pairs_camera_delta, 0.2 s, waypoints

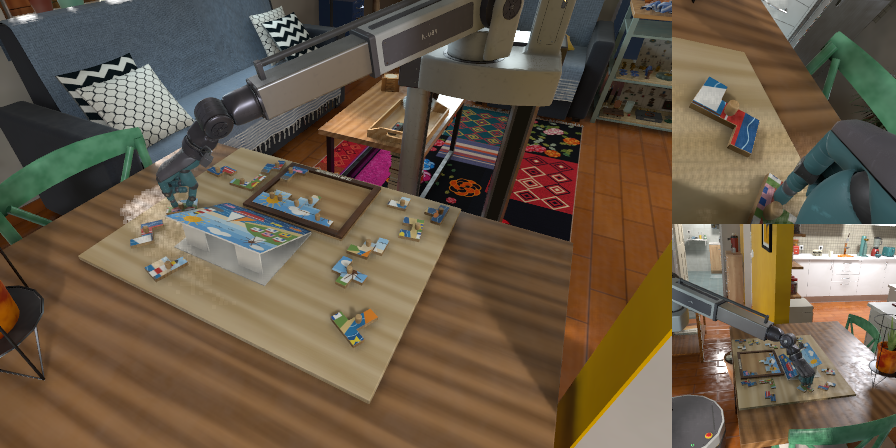R -372 -53 959, -1 78 63, -99 7 -10, 4, tips 15 31 123, 16 64 123, 6 36 87, -9 31 78, -19 32 70. Base. Camera 596, 0 -78 -63

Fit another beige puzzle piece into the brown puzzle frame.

grip=-4 thumb thumb_x=+1 thumb_y=+5 thumb_z=+0 index index_x=+1 index_y=-3 index_z=+0 ring ring_x=+0 ring_y=+0 ring_z=+0 little little_x=+0 little_y=+0 little_z=+0
